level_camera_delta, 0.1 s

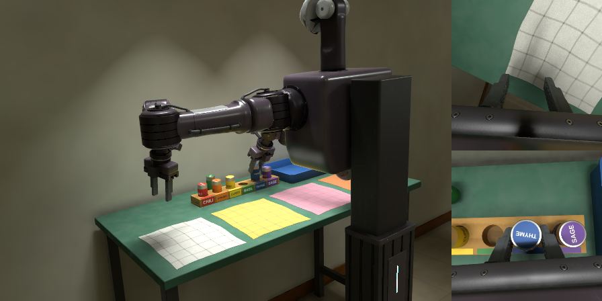R 97 503 1751, -30 87 39, 79 0 61, 39. L -239 439 1289, -10 99 14, 80 16 -58, 52. Base. Camera 1412, -1 23 97, 100 6 0

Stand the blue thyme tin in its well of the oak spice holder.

R500505500500500500494 L500500500 B500500500
